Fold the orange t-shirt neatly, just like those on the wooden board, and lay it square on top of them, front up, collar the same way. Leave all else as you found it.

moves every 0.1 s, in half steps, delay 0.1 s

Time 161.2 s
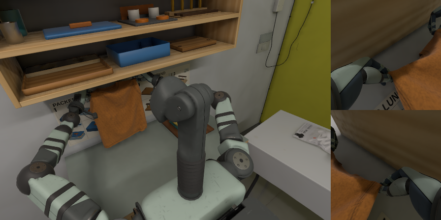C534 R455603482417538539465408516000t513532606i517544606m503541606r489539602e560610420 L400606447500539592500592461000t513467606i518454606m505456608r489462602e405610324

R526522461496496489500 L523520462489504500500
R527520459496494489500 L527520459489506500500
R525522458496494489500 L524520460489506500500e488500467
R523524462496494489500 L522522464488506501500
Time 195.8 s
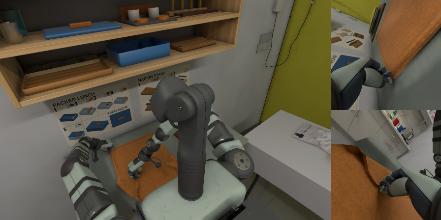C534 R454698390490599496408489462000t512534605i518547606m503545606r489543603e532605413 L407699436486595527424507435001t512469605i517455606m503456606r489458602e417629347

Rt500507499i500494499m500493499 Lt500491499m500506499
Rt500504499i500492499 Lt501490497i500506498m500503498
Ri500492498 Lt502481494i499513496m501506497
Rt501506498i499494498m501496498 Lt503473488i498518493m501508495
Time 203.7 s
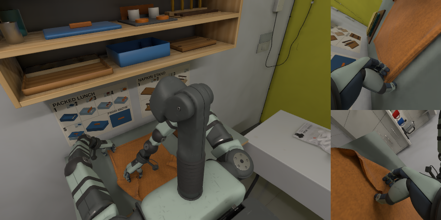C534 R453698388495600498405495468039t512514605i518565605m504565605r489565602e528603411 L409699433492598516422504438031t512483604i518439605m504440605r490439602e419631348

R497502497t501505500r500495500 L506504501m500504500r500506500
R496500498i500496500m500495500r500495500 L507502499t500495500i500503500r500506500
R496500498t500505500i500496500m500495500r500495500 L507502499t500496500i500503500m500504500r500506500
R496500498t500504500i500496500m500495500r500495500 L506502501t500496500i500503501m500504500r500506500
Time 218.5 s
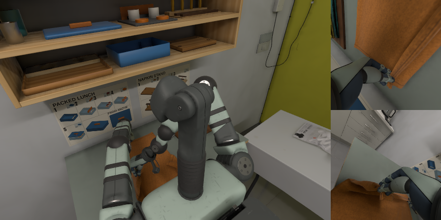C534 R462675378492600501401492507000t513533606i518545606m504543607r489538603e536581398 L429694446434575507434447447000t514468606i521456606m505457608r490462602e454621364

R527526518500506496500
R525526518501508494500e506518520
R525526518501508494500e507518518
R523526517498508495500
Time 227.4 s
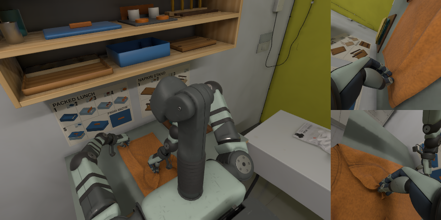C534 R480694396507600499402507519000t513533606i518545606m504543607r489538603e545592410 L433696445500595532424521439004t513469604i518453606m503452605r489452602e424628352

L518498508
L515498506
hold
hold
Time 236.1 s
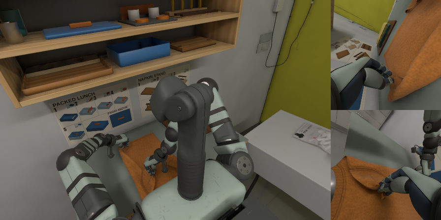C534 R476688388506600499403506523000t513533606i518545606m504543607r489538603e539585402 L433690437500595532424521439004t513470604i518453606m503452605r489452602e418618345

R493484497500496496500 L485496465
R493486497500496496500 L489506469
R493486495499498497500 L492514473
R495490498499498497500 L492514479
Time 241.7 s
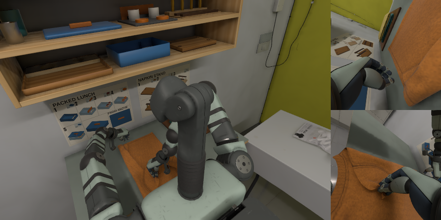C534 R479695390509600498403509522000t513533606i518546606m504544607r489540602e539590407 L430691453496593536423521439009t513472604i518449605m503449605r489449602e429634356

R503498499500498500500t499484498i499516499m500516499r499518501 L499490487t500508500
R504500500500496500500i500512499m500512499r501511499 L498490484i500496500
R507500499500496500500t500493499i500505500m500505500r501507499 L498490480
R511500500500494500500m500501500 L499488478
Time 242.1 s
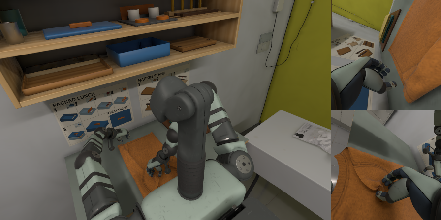C534 R480695390509600498402509520029t512519604i517561605m503561605r489559603e539591407 L430689451496593536423521439027t513481604i518440606m503441605r489440602e426629354

R514500502502492501500 L500486476
R517500501500492500500 L501488472
R521500503500492500500 L502490470
R524500504501492498500 L507488470
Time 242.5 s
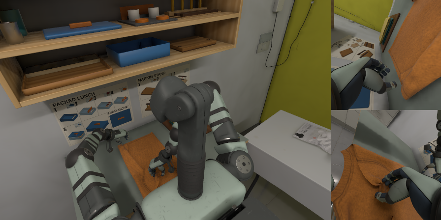C534 R483696391509600498401509514031t512518604i517561606m503561605r489561602e543591409 L429687446496593536423520439028t513481604i518440606m503440605r489440602e422622350

R526500505501492498500 L507490470498498499500
R529500504500492500500 L508490471e486478481
R528500506500492500500 L511490470496496498500
R525498507500492500500 L513490466494494499500
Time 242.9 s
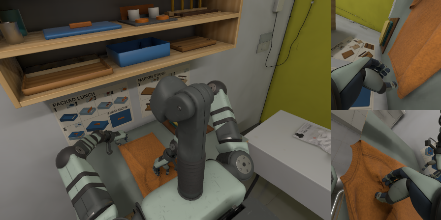C534 R489696392510600499401510508031t512517604i518561606m503561605r489561602e550592411 L431685439496593535424520438028t513481604i518440606m503440605r489440602e419615346

R521494507500494500500 L514490463492492499500
R516488507 L518490460490492498500
R513474510 L519492456490492498500
R509462515 L523492453492492499500
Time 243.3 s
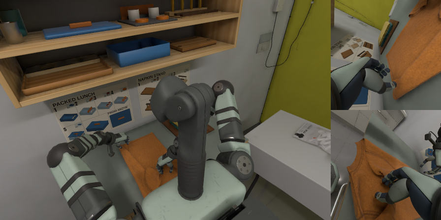C534 R493694394510599500401510505031t512517604i517561606m503561605r489561602e557592411 L434683431495596529428517433028t513481604i518440606m503440605r489440602e418607341

R510464517500496500500 L523492451492492499500
R510470522502494501500 L523492451492492499500
R511476535503492503500 L525494452490492498500
R512480547505488504500 L527494453490492498500
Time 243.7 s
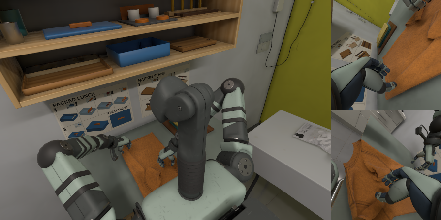C534 R495687399509600501400509501031t512517604i517561606m503561605r489561602e566589408 L439682420495597523433513427028t513481604i518440606m503440605r489440602e418599335

R511482559505486504500 L526496455492492499500e498480480
R510482568505486504500 L527496457492492499500
R506484572505486504500e525520507 L531498459492492499500
R503486573505486504500 L538498462492490499500
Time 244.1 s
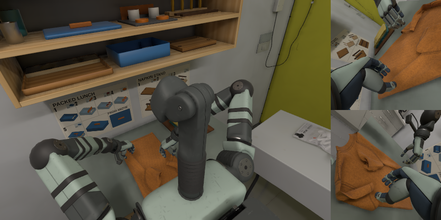C534 R497683414505600505401506491031t512517604i517561606m503561605r489561602e575591408 L445681411495599516438509422028t513481604i518440606m503440605r489440602e418593331

R497490573504488506500 L548500466490490498500
R490492568504488506500 L555500469490492498500
R481496559505486504500 L561500474493492497500
R473498552505486504500 L564500478493492497500
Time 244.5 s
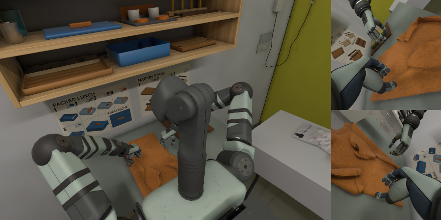C534 R496681430501600508402502481031t512517604i517561606m503561605r489561602e576595410 L456681404495599509443504418028t513481604i518440606m503440605r489440602e422588330

R469500552505488504500 L563502482490492498500
R466504553505488504500 L562502488492492499500
R466506553505486504500 L560502493492492499500
R466506553504486506500 L553502499492494499500
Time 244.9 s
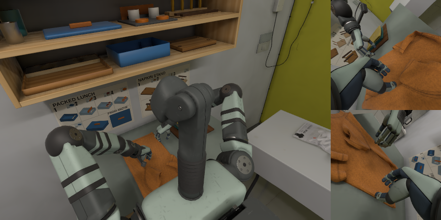C534 R489682442497599511404500471031t512517604i517561606m503561605r489561602e567598414 L470682400496600502449500414028t513481604i518440606m503440605r489440602e430585334

R463508554504488506500 L548504506496496498500
R464510552505488504500 L545506507498496499500
R468510547505488504500 L545508507498498499500
R470510544505488504500 L544510510498498499500
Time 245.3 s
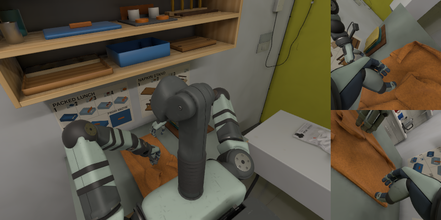C534 R481684455492599513408498461031t512517604i517561606m503561605r489561602e556604418 L481683402497600498452497412028t513481604i518440606m503440605r489440602e439585340

R473512541503490503500 L543510512498498499500
R473514536503494503500 L542510514
R474516530 L536510512498498499500
R474518524 L532508512
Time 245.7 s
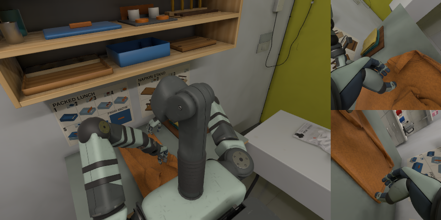C534 R475687464489598514411496456031t512517604i517561606m503561605r489561602e547613420 L491686405497600496453496412028t513481604i518440606m503440605r489440602e446587346

R477516518 L526506511
R481516514 L520506509500500500500
R486512507 L516504507
R491508505 L514504504
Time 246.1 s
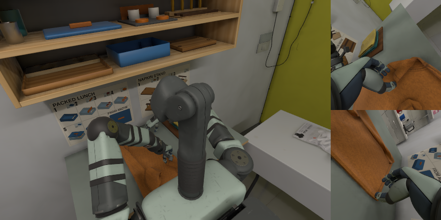C534 R470691469489598514410496456031t512517604i517561606m503561605r489561602e539622421 L496688408498600496454495412028t513481604i518440606m503440605r489440602e451589349

R496502500 L506500501500498500500
hold
hold
hold
hold
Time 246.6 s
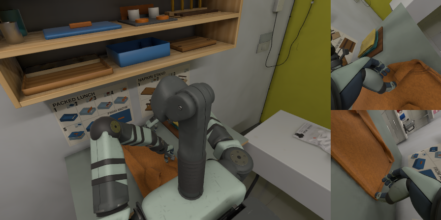C534 R470692469489598514410496456031t512517604i517561606m503561605r489561602e537624421 L498688408498600495454495411028t513481604i518440606m503440605r489440602e453590350

hold
L498500499
hold
hold
L499498497
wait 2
R501500498500498500500 L502500496503500499500t500503500i500497500m500496500r500496500
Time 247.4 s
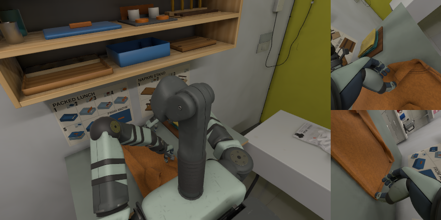C534 R470692470489598514410496456031t512517604i517561606m503561605r489561602e538624421 L497688409498600495454495411028t513481604i518440606m503440605r489440602e452590350

R504504502 L503504497505500498500t500504500i500496500
R505508502 L506508496506498496500
R507512503 L507512494508498497500
R507514503 L508516492511498496500
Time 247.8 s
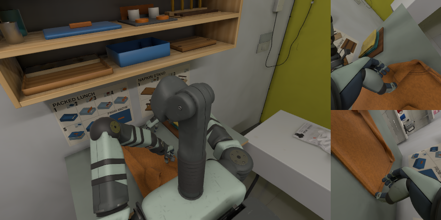C534 R470693470489598514411496455031t512517604i517561606m503561605r489561602e537626421 L498689409499600498455498411034t512484604i518437606m503437605r489437602e452591351

R506514501 L505520493511496494500
R503516499 L502522495e490524513
R502516496 L502522495503500499500
R502510496 L502518496
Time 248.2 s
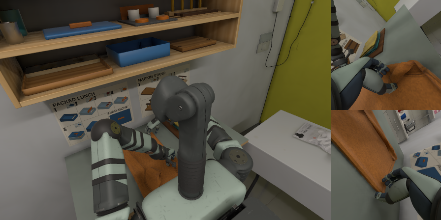C534 R472697472489598514411496455031t512517604i517561606m503561605r489561602e536630421 L500694408502600505457505410035t512485604i518437606m503436605r489436602e451594353

R502506496 L501514498
L501506498
hold
R500500496
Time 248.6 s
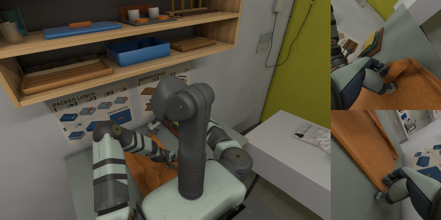C534 R472699472489598514411496455031t512517604i517561606m503561605r489561602e536631421 L500697408502600505456506410035t512485604i518437606m503436605r489436602e451597355

Ri500499500
Rt500502500i500497500m500498500r500499500 Lt500498500i500502500m500501500r500502500
R500502496t500505500i500494500m500495500r500495500 Lt500495500i500506500m500505500r500505500
R498504495m500495500 L498500495r500505500
R496504494t500505500i500494500m500495500r500495500 Lt500495500i500506500m500504500r500505500
R498504495t500504500i500493500m500494500r500495500 L498500495t500496500i500506500m500504500r500505500
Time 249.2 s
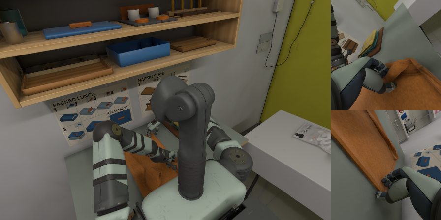C534 R471699471488598514411496455024t513521604i517558606m503557606r489558602e536631421 L500697408502600505456506410028t513481604i518441606m503440605r489440602e451597354

R498504495t500504500i500493500m500494500r500495500 Lt500496500i500506500m500504500r500505500
R498504495t500504500i500493499m500494499r500495500 L499498497t500496500i500506500m500504500r500505500
Rt500504500i500492499m500494500r500495500 L498498495t500496500i500506500m500504500r500505500
R500506496t500504500i500492499m500495500r500495500 Lt500496500i500506500m500504500r500505500
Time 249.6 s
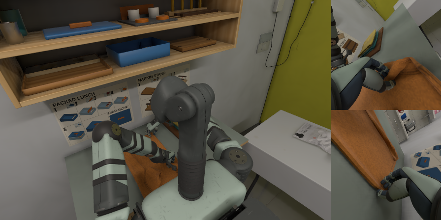C534 R470699471488598514411496455014t513525604i517553606m503550605r489552602e535631421 L500697407502600505456506410018t513477604i518448606m503445605r489446602e451597354

R498504495t500504500i500498499m500495500r500495500 Lt500496500i500507499m500504500r500505500
Rt500504500m500494500r500495500 L499500497t500496500i500507499m500505500r500505500
R500506496t500505500m500495500r500495500 L498500495t500496500i500506499m500505500r500505500
R498504495t500505500m500495500r500495500 L498498495t500496500i500504500m500505500r500506500
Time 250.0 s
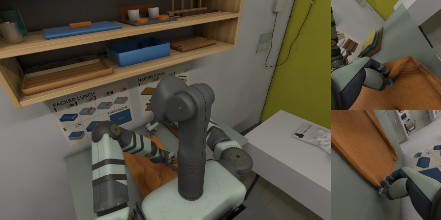C534 R469699470488598514411496455005t513530605i517550605m503544605r489546602e535631420 L499697407502600505456506410007t513473604i518455605m503449605r489452602e451597354

R498500495t500506500m500495500r500495500 Lt500495500i500504499m500505500r500506500
R500498496t500507499i501501500r500495500 L497498497t500495500i500504499m500505500r500506500
Rt500508499 Lt500494500i500504499m500505500r500505500
Rt500509499 L500496496t500493500m500505500
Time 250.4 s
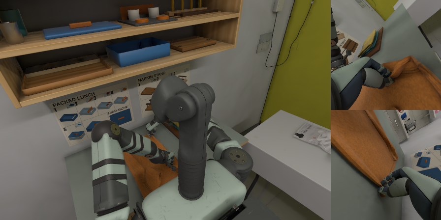C534 R469699470489598514411496455001t513531606i517550605m503541607r489541602e535631420 L499697406502600505456506410001t513470605i518458605m503455605r489458603e450596354

Rt500509498i500498500m500496498 Lt500491499m500506500
Rt501514495i499495499m501494497 Lt500492498i499505498m500502499
Rt501520492i499490497m501492495 Lt501486495i498509497m501504498
Lt501481493i498511495m501505497
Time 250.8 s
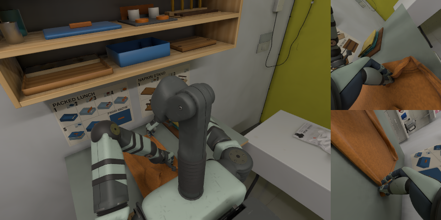C534 R469699470489598514411496455000t513535606i518549605m503541607r489539602e535631420 L499697406502600505456506410000t513468606i519458606m503459606r489461603e450596354

Rm501493496 Lt502479492i498512495
hold
L499498497
hold
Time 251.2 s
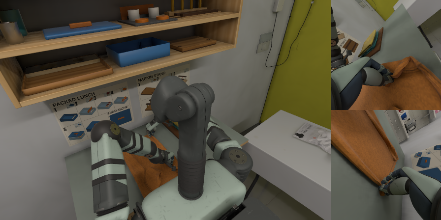C534 R469699470489598514411496455000t514536605i517548605m503540606r489539602e535631420 L499697406502600505456506410000t512468606i519459605m503459606r489462603e450596354

hold
L501496498
L503494499
L504492500500498500500
R500498496 L504490500
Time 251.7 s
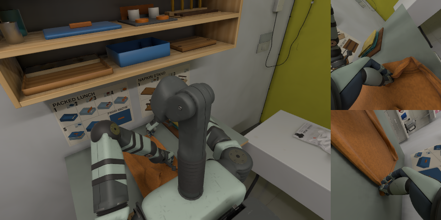C534 R469699470489598514411496455000t514536605i517548605m503540606r489539602e535631420 L499696406502600505456506410000t512468606i518459605m503459606r489462603e450596354

L507486499500498500500
R500496496 L505484498
R500494496 L503484497500498500500
R500494496 L503482497
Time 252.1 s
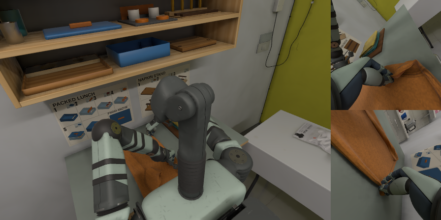C534 R469699470489598514411496455000t514536605i517548605m503540606r489539602e535631420 L501694406502600505458506409000t512468606i518459605m503459606r489462603e452594353

R500494496 L502480495500498500500
R500494496501500498500 L501478492500498500500
R498492495503500497500 L501476492500498500500
R496490494506500496500 L503476493500498500500
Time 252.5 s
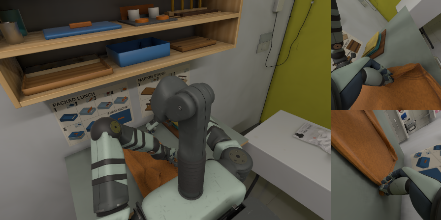C534 R469698470489598514411497455000t514536605i517549605m503540606r489539602e535630420 L501690406502600505459505409000t512468606i518459605m503459606r489462603e452591351

R495490491509500495500 L501476492500498500500
R493488490509500495500 L501478492501496498500
R491488490509500495500 L501478492
R490488489509500495500 L499478493500498500500
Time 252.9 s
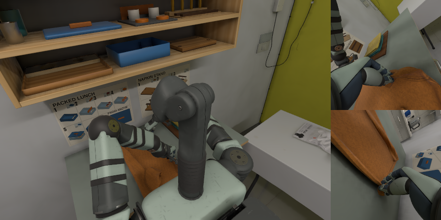C534 R468696470493598519411502455000t514536605i517549605m503540606r489539602e534625420 L502685404502600505461506408000t512468606i518459605m503459606r489462603e453587348

R490488489509500495500 L497480492499498502500
R491488490510500493500 L495482491499496502500
R490488489510500493500 L491482490500496500500
R488486488507500494500 L489482486498498499500
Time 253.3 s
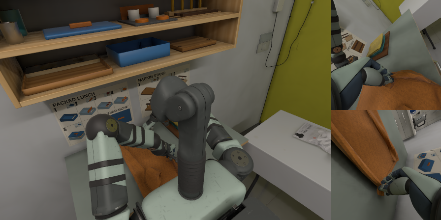C534 R466694468497597526411509455000t514536605i517549605m503540606r489539602e533620418 L501680403502600505463505407000t512468606i518459605m503459606r489462603e453584345

R488486488507500494500 L485482485498496499500
R485486489510498493500 L484486486
R488490488510498493500 L484490486500498500500
R488492488509500495500 L482492486499496502500
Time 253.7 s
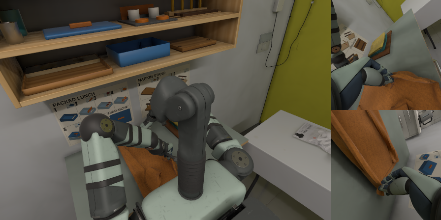C534 R463691467501595532412516456000t514536605i517549605m503540606r489539602e529615416 L498677401502600504465504406000t512468606i518459605m503459606r489462603e451581341

R488494488507500494500 L482498486497496501500
R489496491507500494500 L484504486
R489500491508500492500 L482508486498498499500
R489500491508498492500 L480512485497496501500
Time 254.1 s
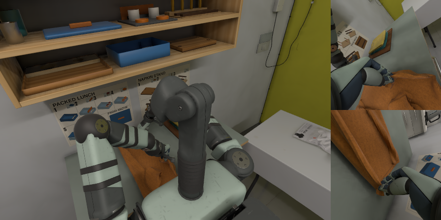C534 R460690465505593537413522456000t514536605i517549605m503540606r489539602e526613414 L494677398501600503467503406000t512468606i518459605m503459606r489462603e449580339

R489500491509498495500 L479516484
R491500492509500495500 L480518485499496502500
R493502490507500494500 L480518485
R491502490507498494500 L480518485497498501500
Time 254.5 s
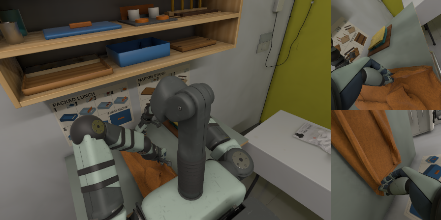C534 R458690464509590543414529457000t514536605i517549605m503540606r489539602e522611411 L490680395501600502470502405000t512468606i518459605m503459606r489462603e446580339

R491502492508498492500 L481516488498496499500e478514506
R491502492508498492500 L482516486498496499500
R491504492507498494500 L482516486497498501500
R491504490507498494500 L484516486497498501500
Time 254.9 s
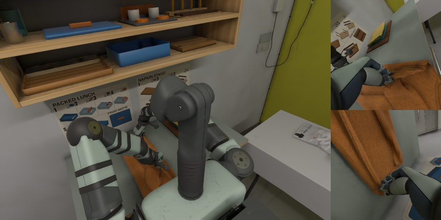C534 R456691462513587548417536458000t514536605i517549605m503540606r489539602e518611409 L485684393501600500472500404000t512468606i518459605m503459606r489462603e442582340

R493504490508500492500 L484516486497496501500
R491506492508500492500 L483514488497496501500
R491506492508498492500 L483514488497496501500
R491506492508498492500 L485516489497498501500
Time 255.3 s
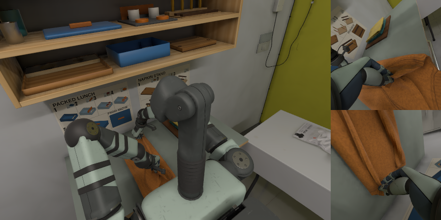C534 R454692461518583552419542460000t514536605i517549605m503540606r489539602e514611406 L481688390500600498474498403000t512468606i518459605m503459606r489462603e440584340

R494506493508498492500 L487514490497498501500
R496506494507498494500 L489512491497498501500
R496504494504500495500 L494508493
R497504497 L496506494499498502500
